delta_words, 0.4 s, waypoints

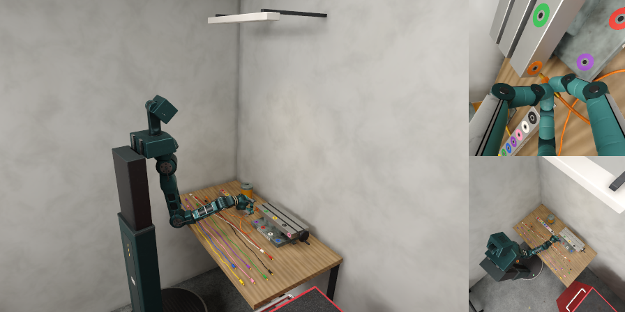R 126 994 1580, 61 69 39, -58 72 -38, 0, tips 0 1 144, 10 6 150, -9 5 150. Base. Camera 1940, 1 37 93, 100 -2 0

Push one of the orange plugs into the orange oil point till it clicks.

R right 8 down 1 away 5 tipnear 1 open 40t500520483i462479460m537478460 B500500500
